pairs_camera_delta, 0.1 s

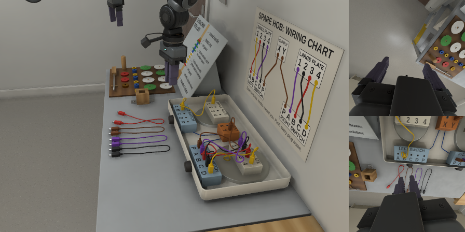R -11 -122 948, -5 85 52, 46 48 -75, 17. L -299 -490 1456, -1 84 54, 49 47 -73, 94. Base. Camera 589, 1 -84 -54

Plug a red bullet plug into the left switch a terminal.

R: position x=-56 y=+6 z=+3 rotation rx=-5.1 ry=+1.9 rz=+15.5 | L: position x=+0 y=+0 z=+0 | base forward=+0 left=+0 turn_left=+0.0
